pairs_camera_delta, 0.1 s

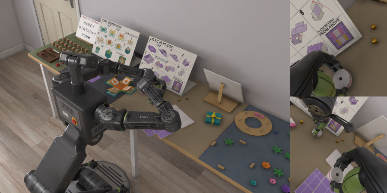R 57 33 1853, 1 77 64, 69 -47 55, 28, tips 15 25 124, 24 69 125, 6 68 125, -10 43 56, -22 42 51. L 105 -26 2105, 2 78 63, -66 48 -58, 40, tips 15 -19 124, 23 -75 125, 6 -73 125, -10 -40 59, -21 -40 53. Base. Camera 1340, -1 -78 -63

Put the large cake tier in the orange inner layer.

R: position x=+0 y=+0 z=+0 grip=-16 thumb thumb_x=+1 thumb_y=+9 thumb_z=-2 index index_x=-1 index_y=-4 index_z=-1 middle middle_x=+0 middle_y=-5 middle_z=-2 ring ring_x=+0 ring_y=+0 ring_z=+0 little little_x=+0 little_y=+0 little_z=+0 | L: position x=-7 y=-33 z=-24 rotation rx=+0.0 ry=+0.7 rz=+0.7 grip=-15 thumb thumb_x=+1 thumb_y=-14 thumb_z=-2 index index_x=-1 index_y=+8 index_z=-1 middle middle_x=+0 middle_y=+6 middle_z=-1 ring ring_x=+0 ring_y=-1 ring_z=-2 little little_x=+0 little_y=-1 little_z=-1
